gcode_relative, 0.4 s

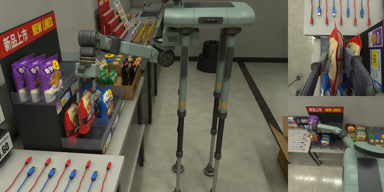R 504 632 1046, 5 34 -94, 100 0 5, 39. Base. Camera 122 1597 1568, 13 -88 -46, -99 -13 -3

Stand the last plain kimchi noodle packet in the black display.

G91 G1 X9.2 Y3.6 Z-45.6 A0.0 B-0.1 C0.7 S35.8
